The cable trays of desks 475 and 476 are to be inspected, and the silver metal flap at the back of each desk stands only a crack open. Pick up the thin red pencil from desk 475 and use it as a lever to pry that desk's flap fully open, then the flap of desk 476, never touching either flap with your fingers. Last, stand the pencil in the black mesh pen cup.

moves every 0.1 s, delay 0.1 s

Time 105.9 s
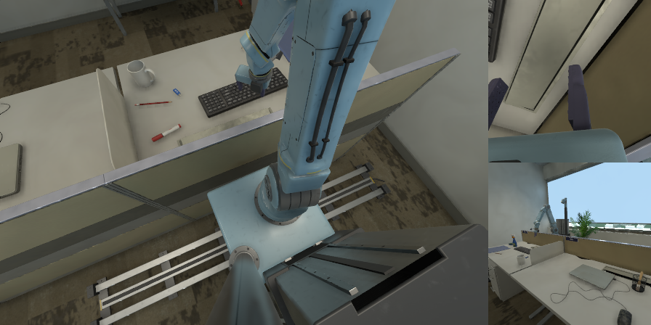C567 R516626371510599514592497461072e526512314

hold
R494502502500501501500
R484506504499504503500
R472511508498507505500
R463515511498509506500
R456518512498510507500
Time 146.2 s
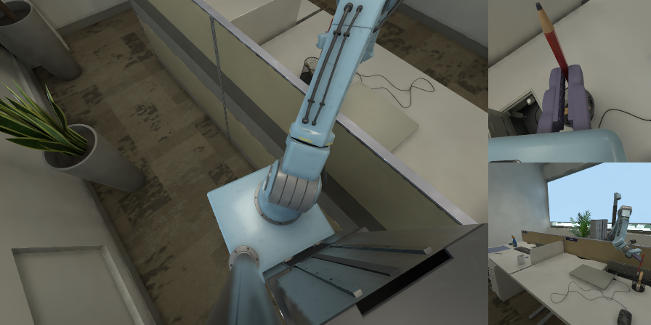C567 R584618441484534593599500517005e556539354

R498523496
R498534495
R500540495
R501541495
R500537495
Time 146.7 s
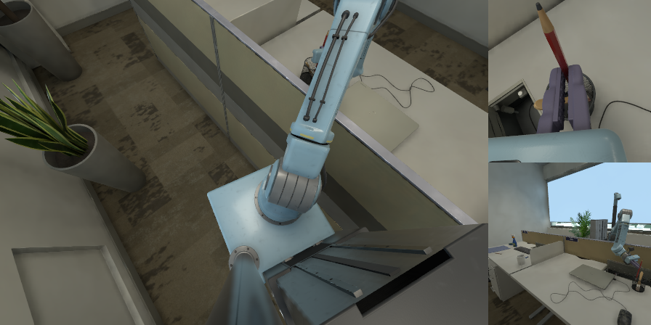C567 R583634439485534593599500516005e559546360

R500528497
R500519498
R500509499
hold
hold
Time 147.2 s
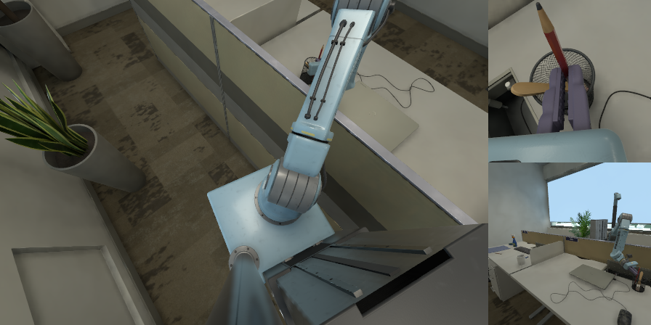C567 R583645438484534593599500517005e562555365

R500501500499500500524
hold
R500500500500500500500
hold
hold
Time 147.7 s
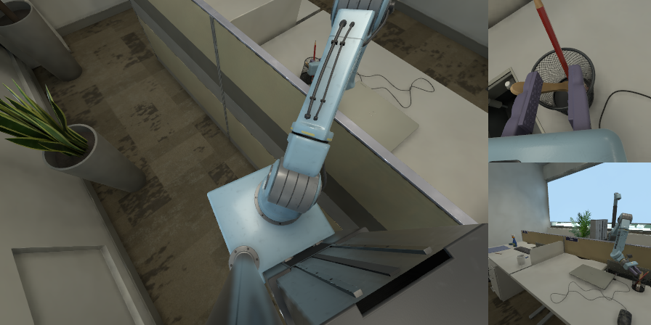C567 R583645438484534593599500517030e562555365

hold
R502498494500500500514
R504494484
R507489474497500500530
R507484467493500499500
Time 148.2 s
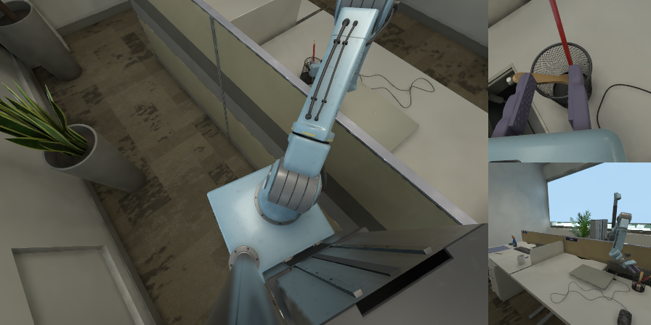C567 R584643433484535593599500517043e563554364

R506483466488500498515
R504483471484500497500e485468478
R502484475483500497504
R502484476482500498500
R501486479484500498503
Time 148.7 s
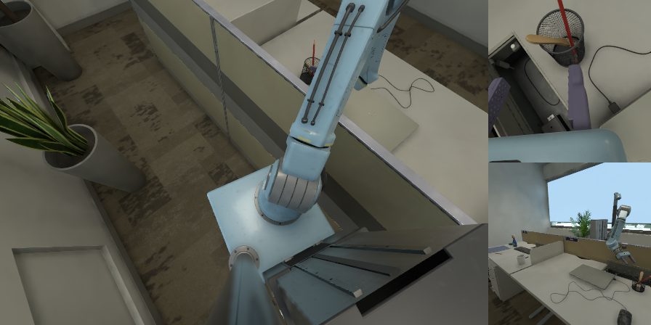C567 R587634417486557581599500517069e557538353

R502488483487500498500
R501492489491500498500
R501497495
hold
hold
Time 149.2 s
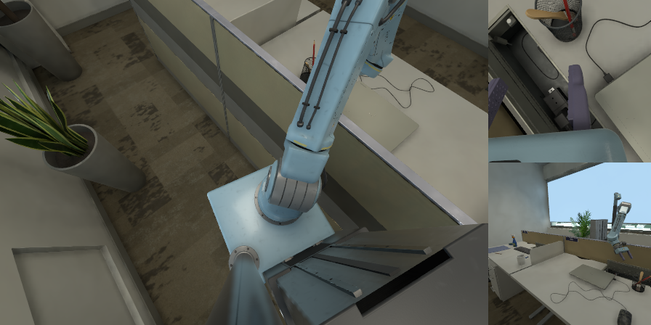C567 R588630410489570570599499517072e551530346

hold
hold
hold
hold
hold
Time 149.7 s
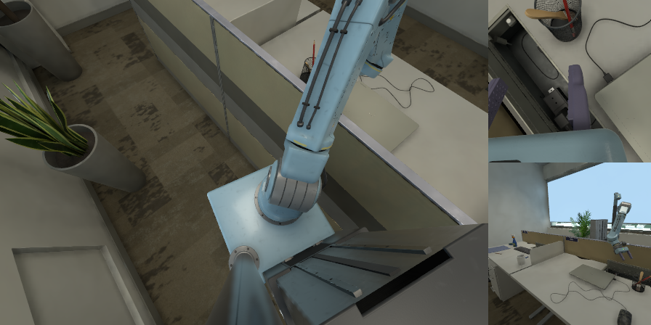C567 R588630410489570570599499517072e551530346

hold
hold
hold
hold
hold
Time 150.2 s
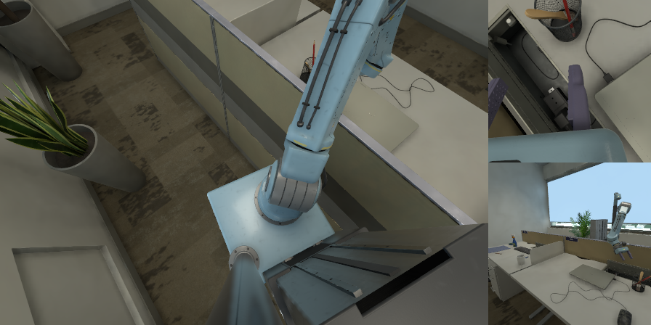C567 R588630410489570570599499517072e551530346

done
